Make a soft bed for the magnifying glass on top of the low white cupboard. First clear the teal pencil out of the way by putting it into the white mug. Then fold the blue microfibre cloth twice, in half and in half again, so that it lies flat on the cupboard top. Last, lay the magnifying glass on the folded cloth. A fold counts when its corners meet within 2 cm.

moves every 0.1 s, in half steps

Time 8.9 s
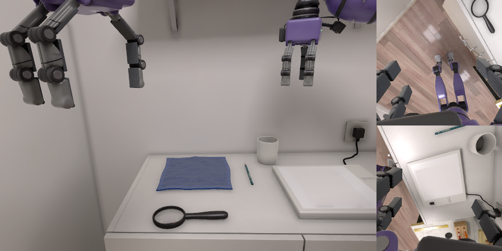C516 R577524422500600500550500586128e647488382 L471512328500600500550500586128e463466246

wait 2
R500502500
R499506502499502502500
R496510502
R495514504497504500500e496510505
R493516502497504500500e493516510
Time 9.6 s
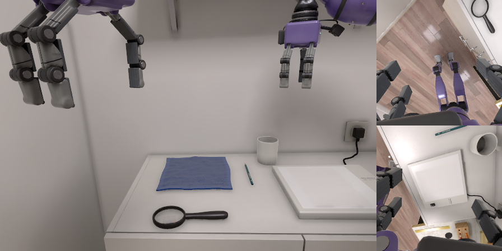C516 R577526422499600499552501585128e647489383 L471512328500600500550500586128e463466245

R492520504496504502500e497518508
R490524503496506502500e499514504
R490526503496506502500e495514506
R488528503495506504500e494516508
R485532504493508502500e493520510
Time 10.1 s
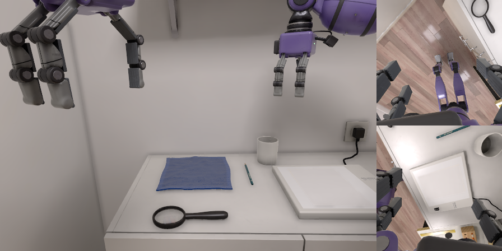C516 R574533423497600495556506582128e645494385 L471512328500600500550500586128e463466245

R482536504493510502500e489520512
R479538504493510502500e490520510
R478538503493508502500e490522510
R476538502494508501500e486522512
R474540501494510501500e486522512
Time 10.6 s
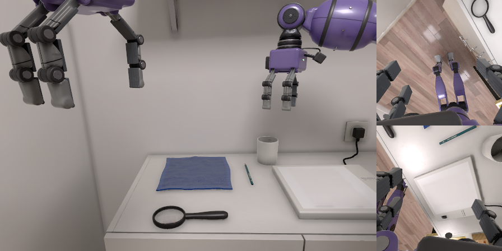C516 R568543424495599488563512576128e642499388 L471512328500600500550500586128e463466245

R473542502494512501500e482522514
R470542503494512501500e479520514
R469542502494510501500e480520513
R469540502494510501500e478516513
R469540502496512499500e478518513
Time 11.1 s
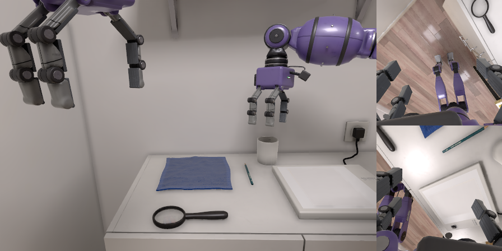C516 R560555425494598483571516568128e636504392 L471512328500600500550500586128e463466245

R468540503498512499500e474520515
R468536503498512499500e476510512
R469536504497514498500e473508512
R469534504497514498500e473512512
R471532506500514497500e474508511
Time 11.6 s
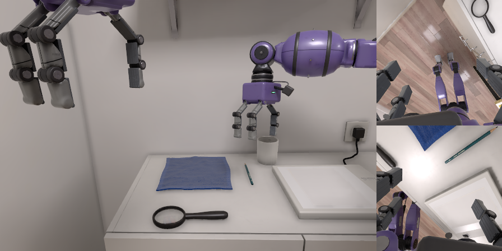C516 R551565426494598481580516558128e628507396 L471512328500600500550500586128e463466245

R474530508502514497500e474506511
R476526509502514497500e474506511
R476524512502514497500e477496508
R481522516502514497500e478492506
R484518515502516497500e477496508
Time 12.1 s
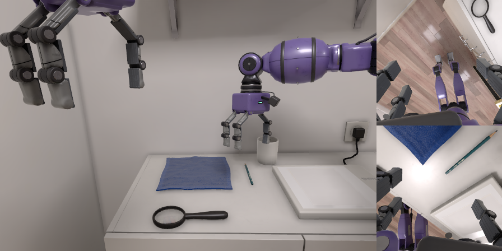C516 R545572429496598483588512546128e621507398 L471512328500600500550500586128e463466246

R487516518502516497500e482488504
R490514520505516496500e482484504
R493512520505516496500e486486502
R496510519505516496500e486484502
R499508522505516496500e490484500
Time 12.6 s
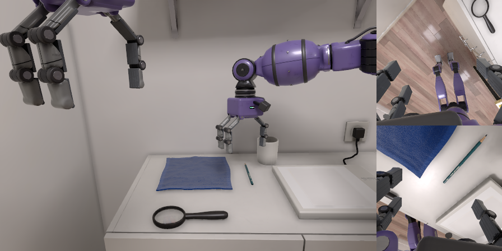C516 R542576434498599487594506532128e615504400 L471512328500600500550500586128e463466245

R502506524507516498500e489484502
R503506522507516498500e489484502
R505504524507516498500e493484500
R508504523507516498500e496488499
R509502522504516498500e496488499
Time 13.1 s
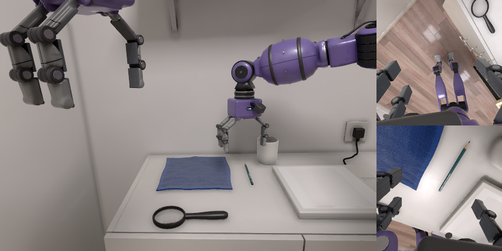C516 R543578441499600493599502517128e613500400 L471512328500600500550500586128e463466246

R509500522504514498500e496488499
R510500520506512499500e498488499
R510502517506512499500e498490499
R510500517504512498500e500490497
R511500516503512500500
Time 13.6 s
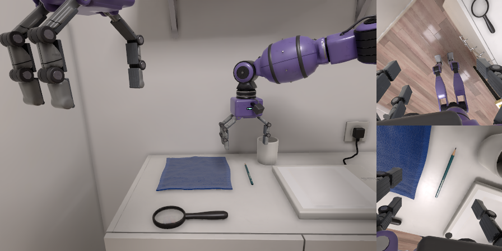C516 R546578446500600497600500504128e612497399 L471512328500600500550500586128e463466245

R510502513503510500500
R509502512503508500500
R507500510503506500500
R508500509503506500500e498490499
R507500508501506498500
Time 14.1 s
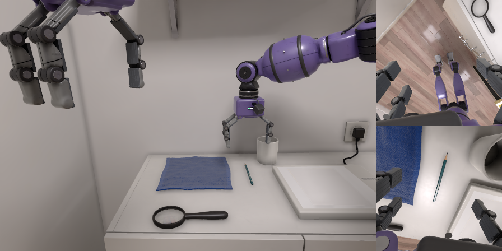C516 R549578449500600499600500496128e613496399 L471512328500600500550500586128e463466245

R502498504
R503502502
R502500501502500501500
hold
R500500500
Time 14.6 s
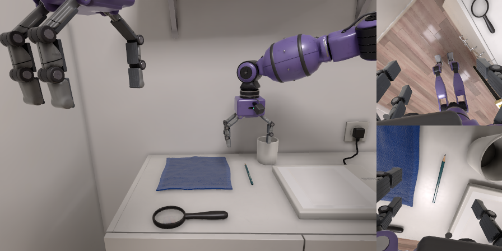C516 R549578450500600500600500494128e613496399 L471512328500600500550500586128e463466245

hold
hold
R500506503500500500460
R500514503500502500460
R501526506500502500460
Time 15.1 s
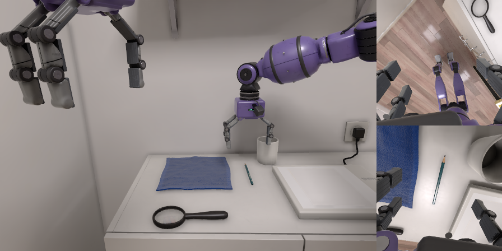C516 R549580451500600500600500493126e612496399 L471512328500600500550500586128e463466245

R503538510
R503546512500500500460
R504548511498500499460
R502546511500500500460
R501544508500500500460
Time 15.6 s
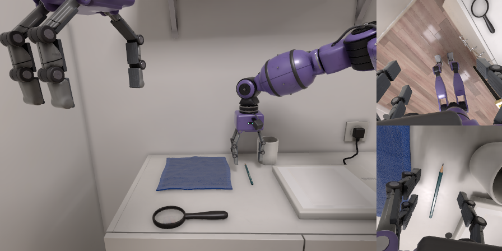C516 R550593454500600499600500493069e609501401 L471512328500600500550500586128e463466245

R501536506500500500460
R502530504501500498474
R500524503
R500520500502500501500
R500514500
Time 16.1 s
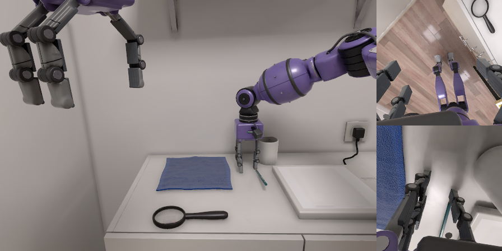C516 R550600455501600500600499493036e606505402 L471512328500600500550500586128e463466245

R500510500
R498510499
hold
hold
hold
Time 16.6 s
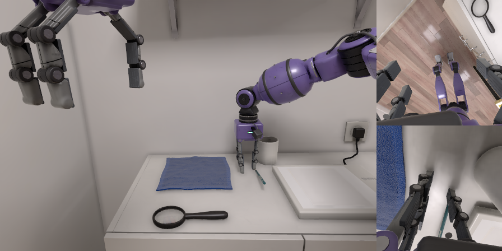C516 R550600455501600500600499493033e606505402 L471512328500600500550500586128e463466245

hold
R501502498499500502496
R502494497499500502485
R507480488
R512468477
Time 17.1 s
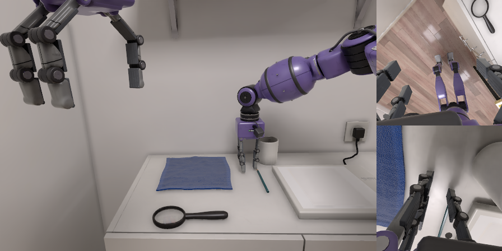C516 R551597453500600500600500493028e608503401 L471512328500600500550500586128e463466246

R521472461500500500510
R529484452500500500512
R523504460
R514518475
R506526489
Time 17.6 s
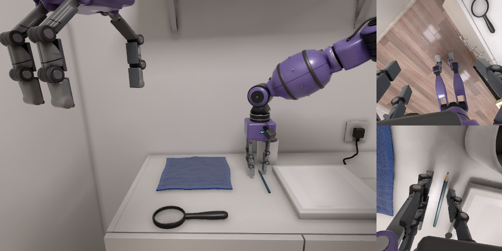C516 R557597443500600501600500493034e616496398 L471512328500600500550500586128e463466246

R501524498
R500516500498498499500
R500510500
R500504500500500500500
hold
R502500501
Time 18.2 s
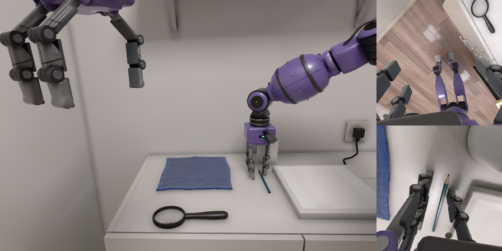C516 R557600443500600500600500494034e615498399 L471512328500600500550500586128e463466245

hold
hold
hold
R509500494
R517500490500498500500
R513504492
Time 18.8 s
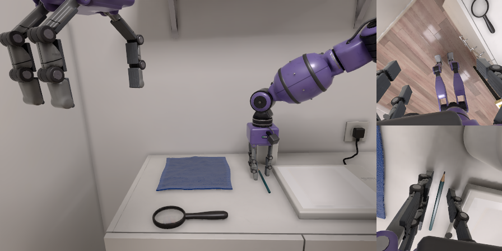C516 R559600442500600500600500495034e617497398 L471512328500600500550500586128e463466245

R505506496
R502508497
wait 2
R502504497498500499490
R502502494498500499490
R502502494500498500466
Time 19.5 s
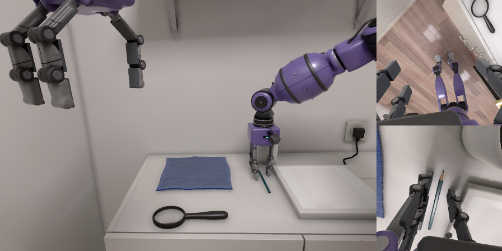C516 R559600441500600500600500495034e617496398 L471512328500600500550500586128e463466245

R499502494
R499500494
hold
R500500500
hold
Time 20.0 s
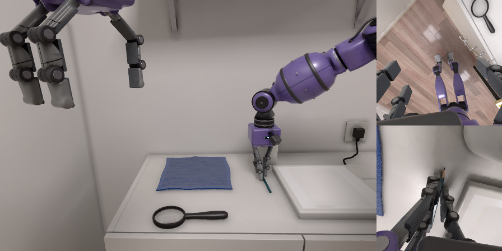C516 R559600440500600500600500496007e618496398 L471512328500600500550500586128e463466245

hold
hold
hold
R500492500
R500480500
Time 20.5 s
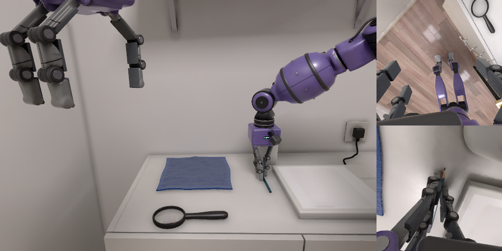C516 R559600440500600500600500496006e618496397 L471512328500600500550500586128e463466245

R500458500503500500500
R502440504507498500500
R506424509519494502500
R509414514529490502500e544458468
R510406520540486503500
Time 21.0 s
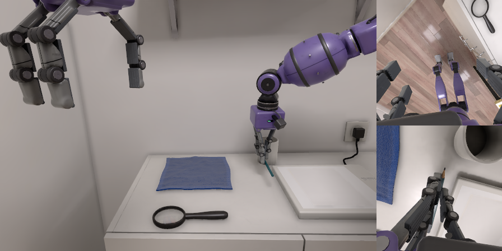C516 R561582442499599514600501500006e626487392 L471512328500600500550500586128e463466246

R511404526549484501500
R516408529553484502500
R516416535555484506500
R519432542556484509500e543468452
R521450546557484510500e539482461
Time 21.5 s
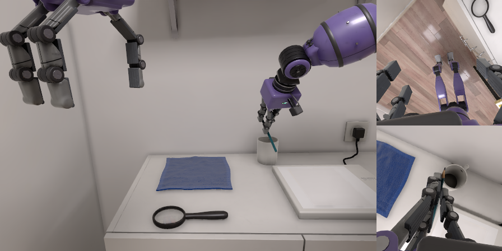C516 R565558451489579560599501516006e639474378 L471512328500600500550500586128e463466246

R520464547554486511500e530494473
R520472547550486513500e530514483
R521474546550486513500e533530490
R521476543549486511500
R514480535540490510500
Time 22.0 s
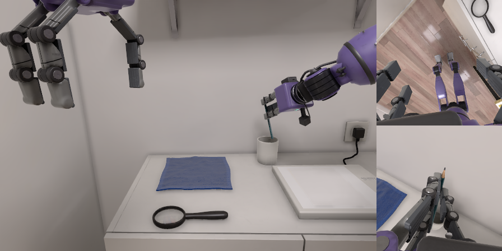C516 R571550464472539588595501530006e648479373 L471512328500600500550500586128e463466245

R508486523528492506500
R503492512515496504500
hold
R502498501
R502500501501500498500
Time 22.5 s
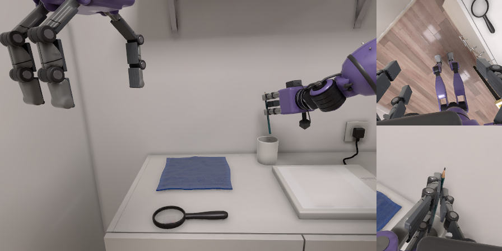C516 R572548467468526591594501533006e649482374 L471512328500600500550500586128e463466245

hold
R500500500
R500506500
R500516500
R499532502497500500500
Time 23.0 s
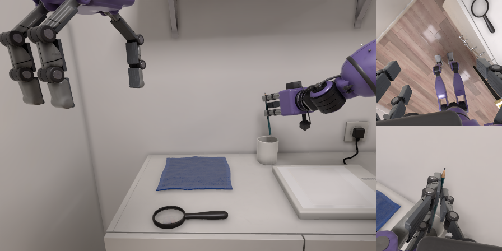C516 R572549467468526591594500533006e648482375 L471512328500600500550500586128e463466245

R498552503496500499500
R500562503496500499500
R502566501494500498500
R500562500494500498500
R501554498495500496510
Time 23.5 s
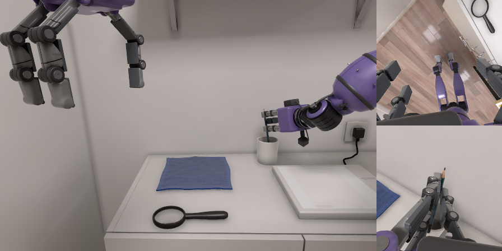C516 R572566468468530590594501534006e641486382 L471512328500600500550500586128e463466245

R501538498495502496507
R500520500497502498513
R500508500
hold
hold
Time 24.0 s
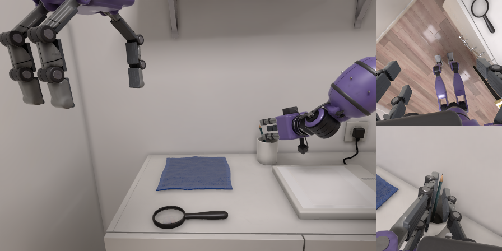C516 R572571468469533589594500533019e638487385 L471512328500600500550500586128e463466245

hold
hold
R503494492
R505490484
R509482472
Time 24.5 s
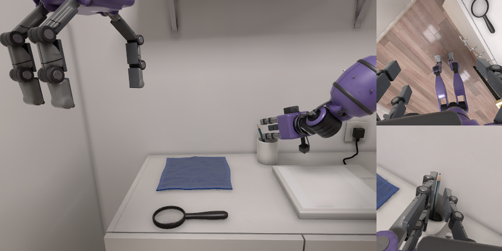C516 R572570466469533589594500533019e640486384 L471512328500600500550500586128e463466246

R511476461500498500500
R504476451495496494500e535484464
R488480446489492482510
R463488450478486469500
R441500456471482458521
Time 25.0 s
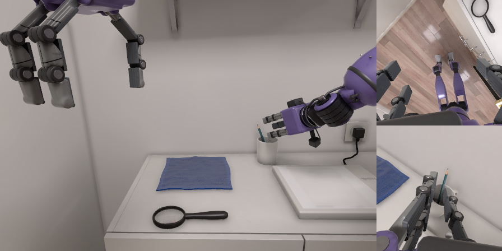C516 R570565453469545584592490539021e646480376 L471512328500600500550500586128e463466246

R426510462467478453500
R421518466466474455500
R421522469465472456507e448510543
R417530468461466456500e444536555
R410538463456460455504
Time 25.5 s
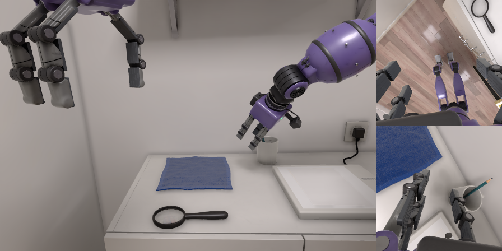C516 R549570443479581555569472567047e632480386 L471512328500600500550500586128e463466245

R404550461454456458500
R401556461450452463500
R412554464453456470500
R427548471461462476500
R448536479472472484500
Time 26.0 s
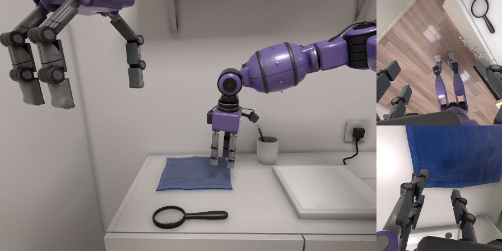C516 R524584433497600509527492596051e604503402 L471512328500600500550500586128e463466245

R466522485483482492500
R486510492492490497500
R497504498
hold
hold
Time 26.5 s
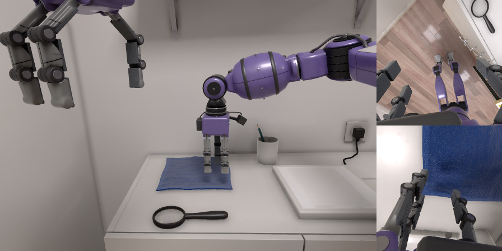C516 R520587431500600500518500598051e597508403 L471512328500600500550500586128e463466245

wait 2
R502500501
R502500504
hold
R500500500
hold
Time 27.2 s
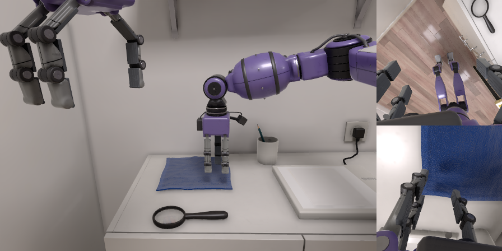C516 R520587432500600500518500598051e597507403 L471512328500600500550500586128e463466246

hold
R500514500500498500500
R500530500
R500544500500496500500
R500550500500494500500e492512501
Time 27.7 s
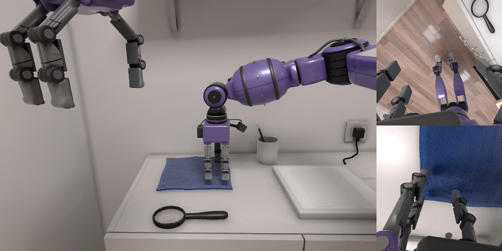C516 R520594431500600500516500599051e596510404 L471512328500600500550500586128e463466245

R501544498
R502528497
R514518485
R525508474
R536504462
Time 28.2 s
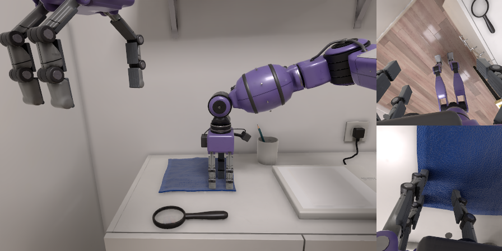C516 R523600428500600501515499599051e598510403 L471512328500600500550500586128e463466245

R545504453
R547504450
R547504450
R542502457
R534496465
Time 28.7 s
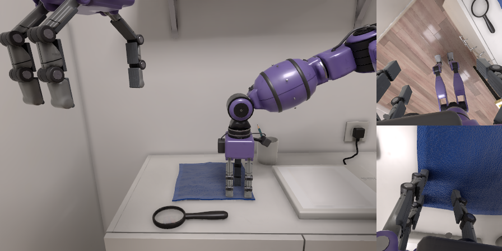C516 R535599415500600501515499599051e609503401 L471512328500600500550500586128e463466246

R521478478
R509460492
R501456498
R500466500
R500482500
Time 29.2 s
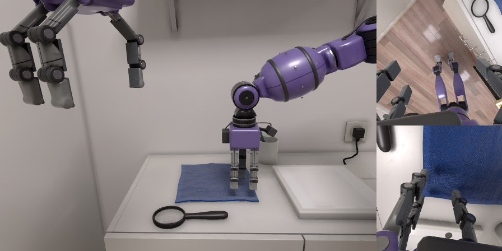C516 R537590413500600500515500599051e614497399 L471512328500600500550500586128e463466246

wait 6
R498500499
hold
hold
hold
R496498512
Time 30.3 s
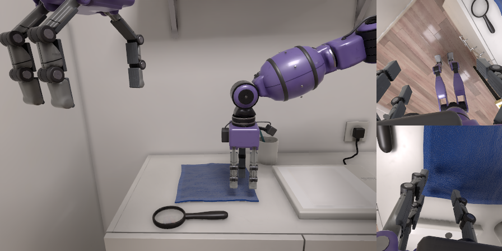C516 R537590413500600500515500599051e613497399 L471512328500600500550500586128e463466245

R490498530500498500492
R482498551500496500500
R473496572500496500484
R466494592500496500500
R462494604500494500496e442536514
